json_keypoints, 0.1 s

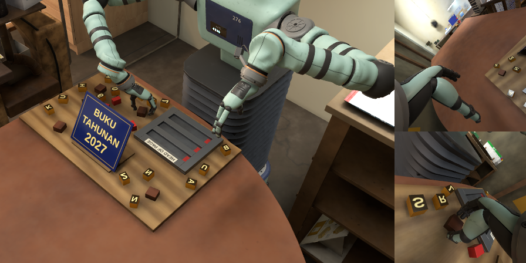R 380 -129 777, -1 0 -100, -47 88 0, 42, tips 13 12 104, 18 67 105, 4 67 105. L 485 278 1070, 0 0 -100, -100 0 0, 81, tips 13 10 103, 18 -89 104, 3 -90 105. Base. Camera 1137 648 1771, -58 -41 -71, -64 76 9
{"right": {"points": [381.1, -128.5, 896.5, 395.0, -156.1, 776.5, 365.7, -101.4, 776.6], "thumb": [12.6, 12.0, 104.2], "index": [17.8, 66.8, 105.2], "middle": [3.5, 66.6, 105.3]}, "left": {"points": [484.9, 278.3, 1189.9, 434.3, 278.1, 1070.0, 534.9, 278.2, 1069.7], "thumb": [12.7, 10.3, 103.3], "index": [17.8, -89.0, 104.3], "middle": [3.4, -89.5, 105.2]}, "base": [0.0, 0.0, 0.000]}

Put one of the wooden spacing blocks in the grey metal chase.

{"right": {"points": [380.8, -129.7, 896.1, 394.6, -154.0, 776.1, 368.1, -104.6, 776.2], "thumb": [12.6, 16.5, 104.2], "index": [17.8, 62.8, 105.2], "middle": [3.5, 62.6, 105.3]}, "left": {"points": [485.4, 278.3, 1190.0, 434.9, 278.1, 1070.1, 535.5, 278.3, 1069.9]}}
